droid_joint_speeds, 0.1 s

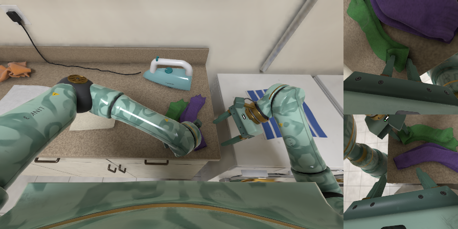R joints 7 29 -7 123 119 -134 -12, 317 -182 996, -9 57 -82, 99 16 1, 80. L joints 72 4 -111 109 85 -114 86, 316 0 924, 34 15 -93, -84 -38 -37, 31. Torso joints 437. Base. Head 0 58. Camera 105 0 1459, 53 0 -85, 0 -100 0

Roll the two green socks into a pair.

[0.00, 0.00, 0.00, 0.00, 0.00, 0.00, 0.00, 0.27, -0.01, 0.01, 0.01, -0.03, -0.02, 0.02, -0.04, 0.74, 0.000, 0.000, 0.000, 0.00, 0.00, 0.00]
